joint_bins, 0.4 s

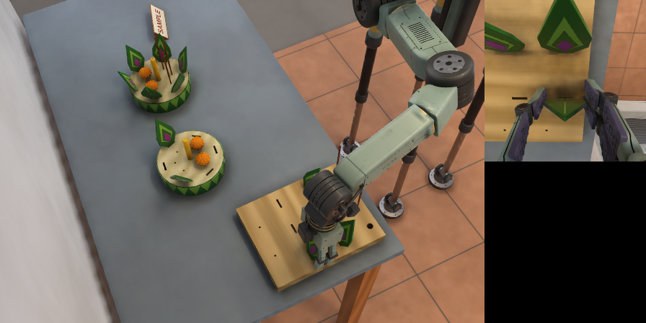R joints -84 105 99 74 72 84 -168, 651 451 795, 3 -1 -100, -1 100 -1, 55. Torso joints 554. Base. Camera 933 844 1913, -17 -51 -84, -90 42 -7

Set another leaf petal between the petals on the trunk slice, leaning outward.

128 132 125 126 125 133 129 117 128 128 128 128
